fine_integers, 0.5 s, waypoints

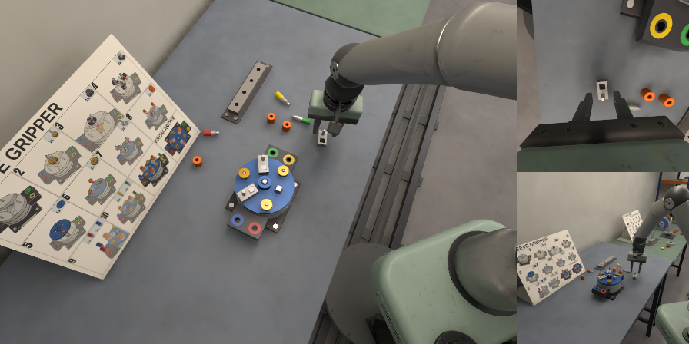R 462 170 53, 0 0 -100, 49 87 0, 38. Base. Camera 155 464 686, 37 -14 -92, -34 -94 1
46166,16965,5292,7896,30405,-19,3810,0,0,0

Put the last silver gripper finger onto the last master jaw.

46212,16891,1714,7918,30374,-51,3810,7,-11,1
